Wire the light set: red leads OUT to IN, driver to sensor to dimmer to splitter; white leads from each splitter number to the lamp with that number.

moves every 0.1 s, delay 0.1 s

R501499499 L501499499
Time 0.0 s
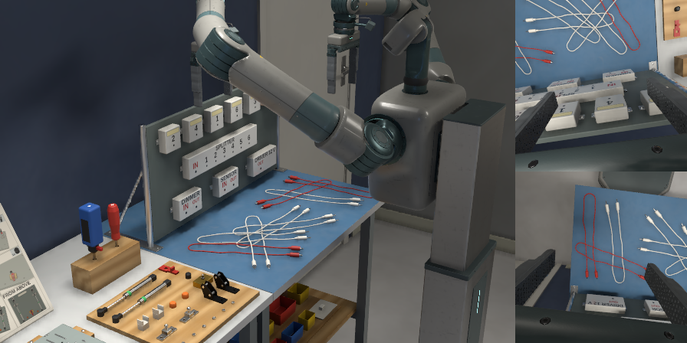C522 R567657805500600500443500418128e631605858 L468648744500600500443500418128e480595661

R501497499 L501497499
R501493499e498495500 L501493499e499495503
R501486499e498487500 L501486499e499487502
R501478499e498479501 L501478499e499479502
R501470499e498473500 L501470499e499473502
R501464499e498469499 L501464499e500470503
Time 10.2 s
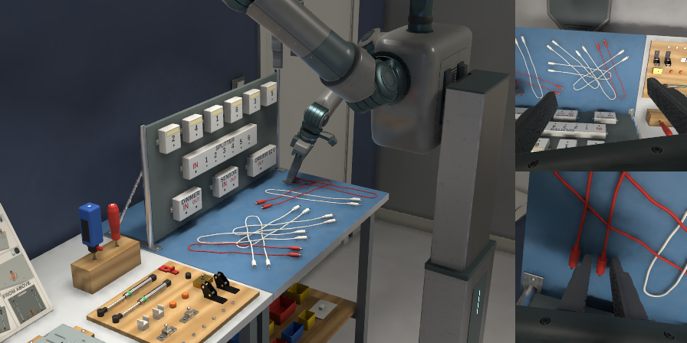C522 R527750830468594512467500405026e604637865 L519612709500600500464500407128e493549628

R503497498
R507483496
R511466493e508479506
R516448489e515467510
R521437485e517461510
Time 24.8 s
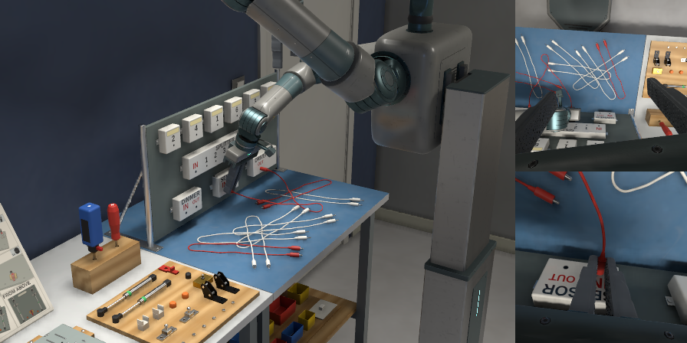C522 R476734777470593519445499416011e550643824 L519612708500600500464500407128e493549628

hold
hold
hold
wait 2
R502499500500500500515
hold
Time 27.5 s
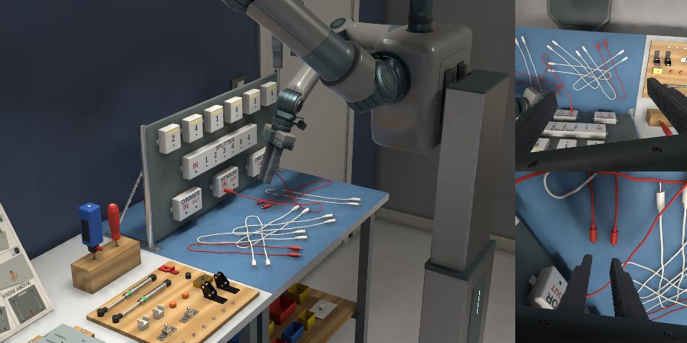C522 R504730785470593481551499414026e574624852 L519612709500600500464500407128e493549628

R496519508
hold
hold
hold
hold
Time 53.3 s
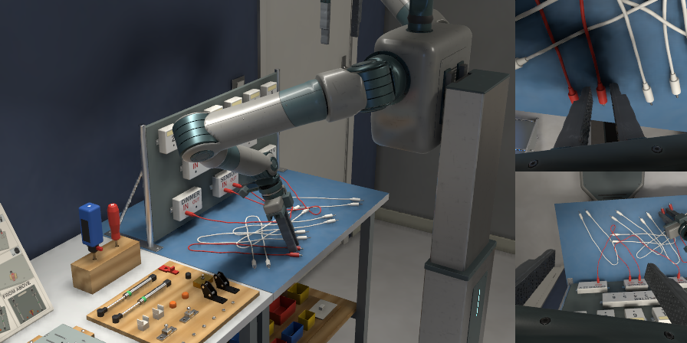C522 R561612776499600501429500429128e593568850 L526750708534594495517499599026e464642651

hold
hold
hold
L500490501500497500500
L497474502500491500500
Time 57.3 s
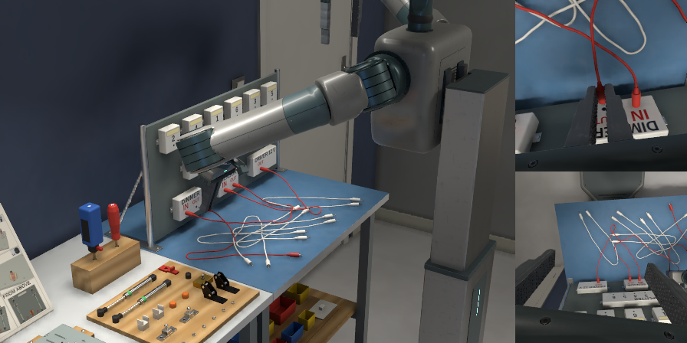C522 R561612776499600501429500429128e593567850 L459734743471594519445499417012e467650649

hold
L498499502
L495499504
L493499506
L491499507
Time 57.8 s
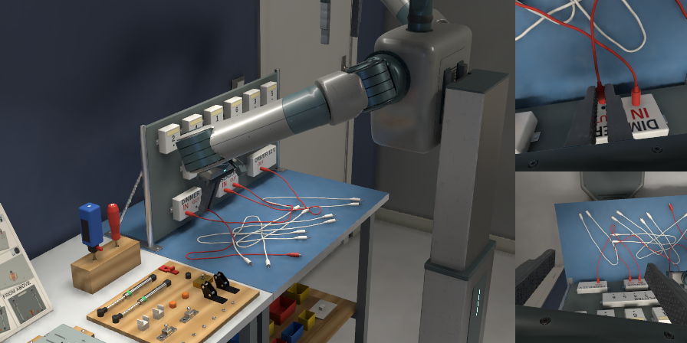C522 R561612776499600501429500429128e593567850 L458734744471594518445499417012e467650649

L491498507
L490498507
L487497509
L486498510
L486498509
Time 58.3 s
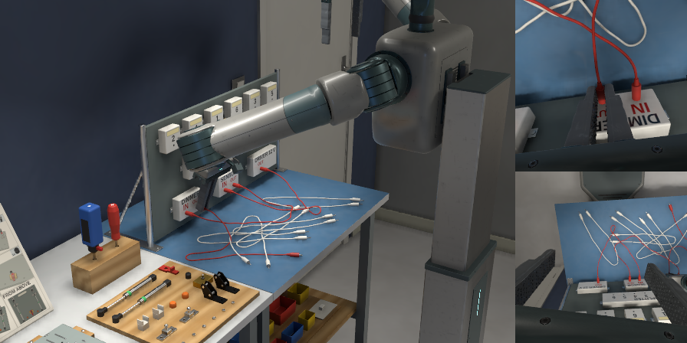C522 R561612775499600501429500429128e593568850 L456734745472595518445499417012e466649651

L490498507
L493498504
L497498502
L498498501
hold
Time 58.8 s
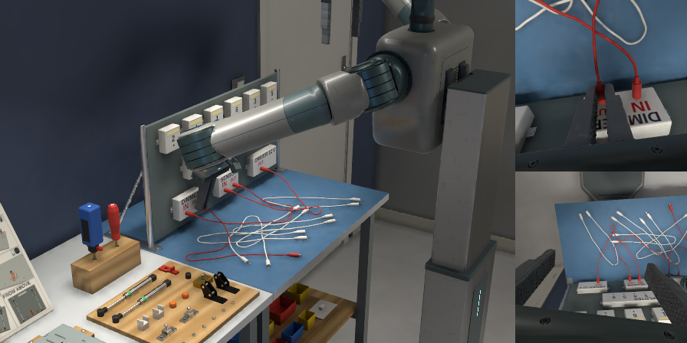C522 R561612776499600501429500429128e593568850 L455734746473595517445499417012e466649653

hold
L498498502502500502500
hold
hold
L501499500500500500500
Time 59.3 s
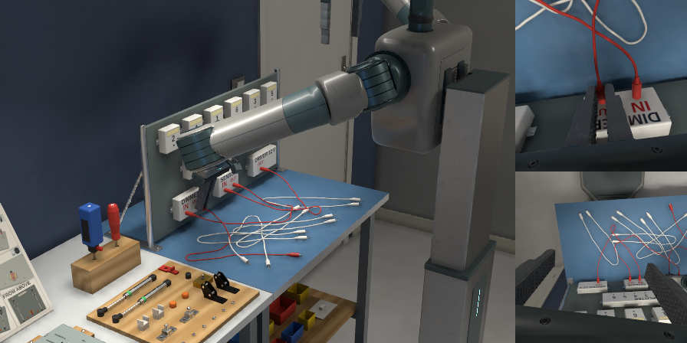C522 R561612776499600501429500429128e593568850 L455734746472594518445500417012e466650652

hold
hold
hold
hold
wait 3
L501499500500500500514
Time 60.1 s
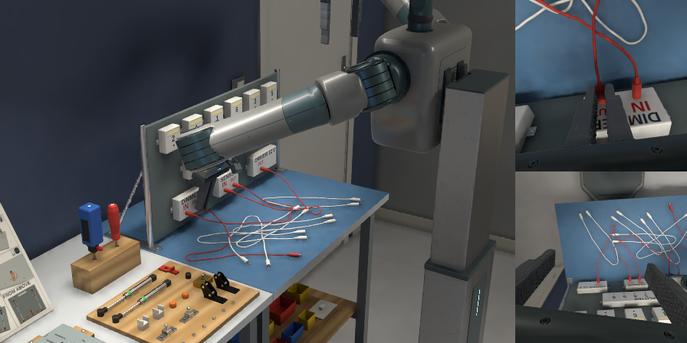C522 R561612776499600501429500429128e593567850 L455734746472595518445500417012e466650652

hold
hold
L504493498501500501500
L508484495501500502500
L520476487
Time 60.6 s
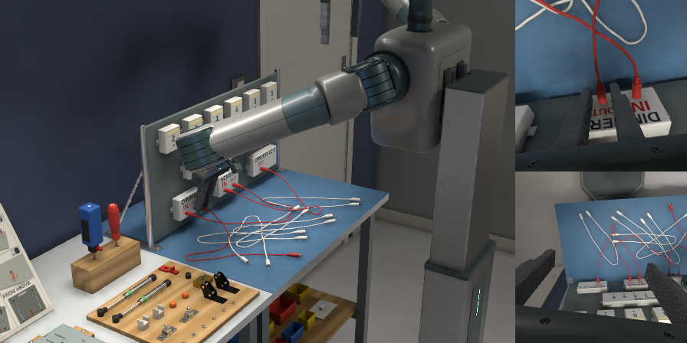C522 R561612776499600501429500429128e593567850 L456734745472594518445500417026e466650651

L534471478
L546474470500507501500
L552480466500518500500e504486462
L551487466500529500500
L546492469500536499500
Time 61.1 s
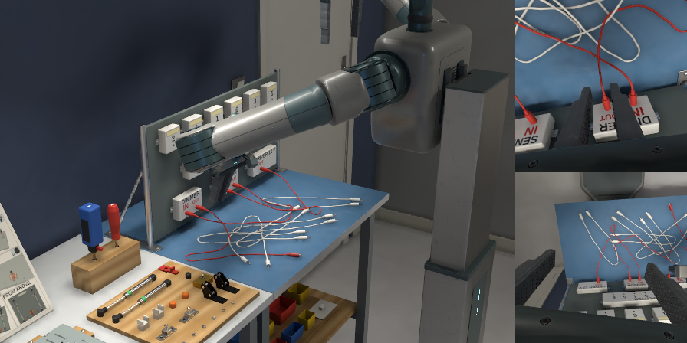C522 R561612776499600501429500429128e593567850 L469725736472594522437499422026e467647643

L542496472500539499500
L538497475500541499500
L535498478500541500500
L533498479500541500500
L531498480500541500500
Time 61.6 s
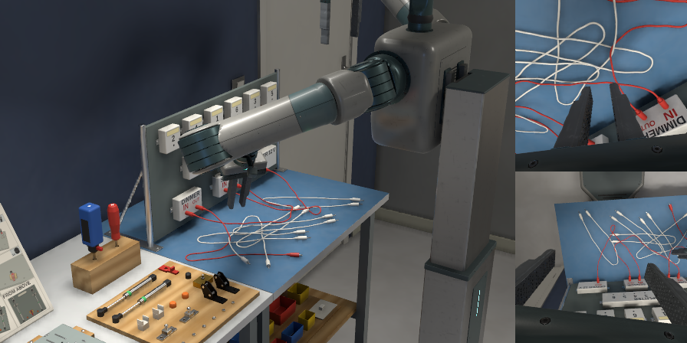C522 R561612776499600501429500429128e593568850 L484723726487594532407499464026e471640626

L530498480500541500500e507483479
L529499481500541500500e504481484
L529499481500541500500e503483488
L529499481500541500500e503488491
L529499482500541500500e501489494
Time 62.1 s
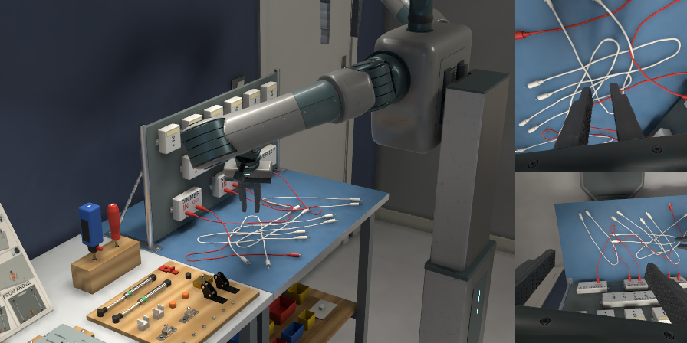C522 R561612776499600501429500429128e593568850 L495723718505594534402499518026e473634617

L528500482500541500500
L528500482500541500500
L528501482499541500500
L528502482499541500500
L528503482500541500500
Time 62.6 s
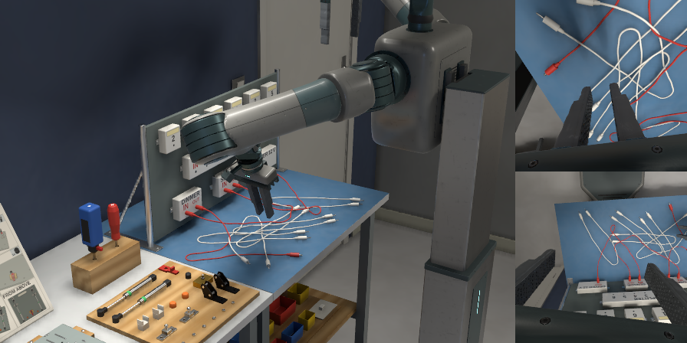C522 R561612776499600501429500429128e593568850 L506724711522594526425499566026e474631616

L528504482500541499500
L528506482500541499500
L528508482500541500500e490504524
L528512482500541500500e489506528
L528517482500541500500e488508532
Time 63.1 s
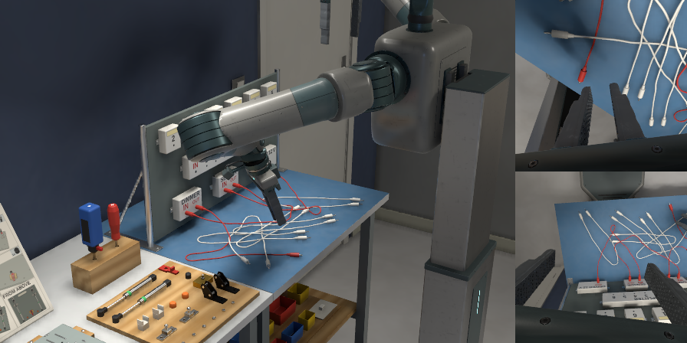C522 R561612776499600501429500429128e593568850 L516726704533594511471499596026e471631621

L525523484499536500500
L520530487500529500500
L514527491500520500500
L508519494
hold
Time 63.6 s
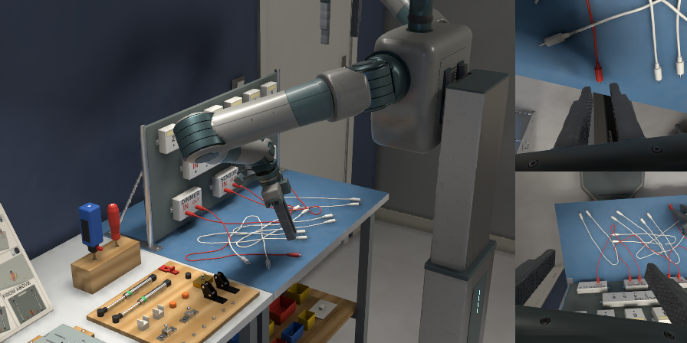C522 R561612776499600501429500429128e593568850 L524736699534594496512499599026e468636632

hold
L502500500
hold
hold
L501505501
L502515501
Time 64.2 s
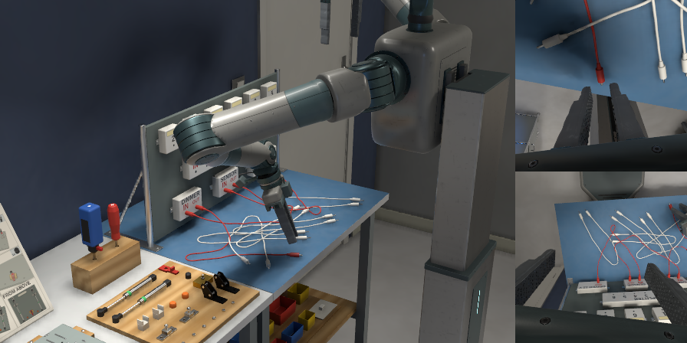C522 R561612776499600501429500429128e593568850 L524737699534594496514499599026e468637633

L502524501
L502529500
L502527500
L501523500
L501516500
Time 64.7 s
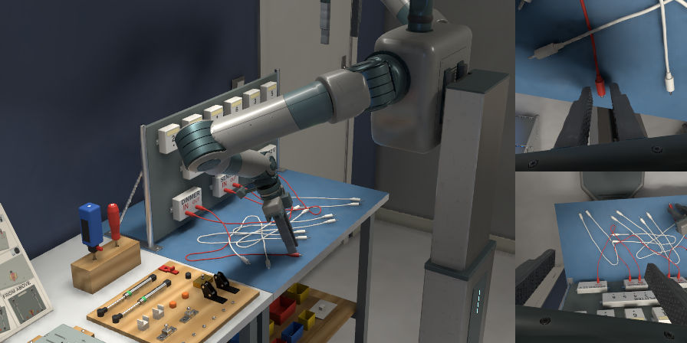C522 R561612776499600501429500429128e593568850 L524746699534594496514499599026e468642635

L501510500
hold
hold
hold
hold
L501499500500500500474
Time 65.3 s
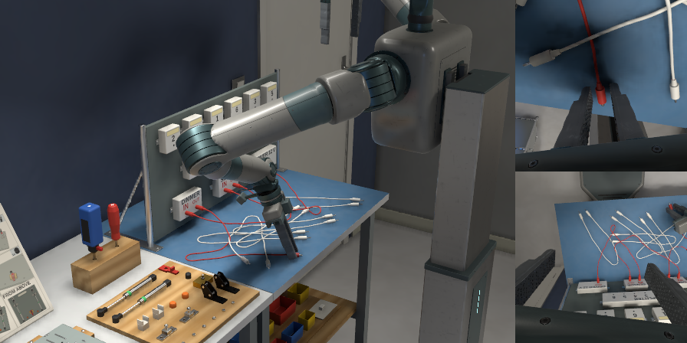C522 R561612776499600501429500429128e593568850 L524750699534594496514499599026e468645636

hold
hold
hold
L501495500
L499478501500497500500
L496460503500493500500
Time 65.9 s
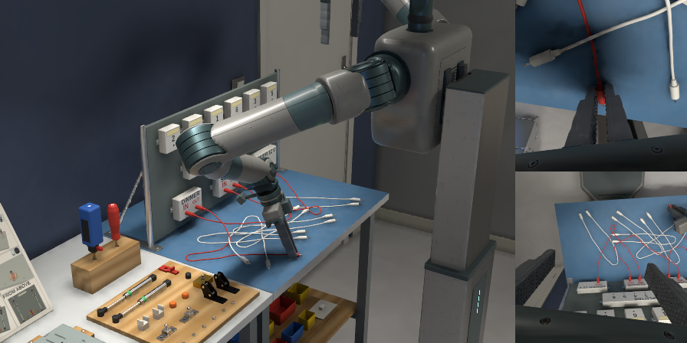C522 R561612776499600501429500429128e593568850 L524750699534594496514499599011e468645636

L489446506500483500500e501468476
L483443509499473500500e504466468
L477451512500465499500e508469466
L474462513500461499500e511477465
L472472514500459499500
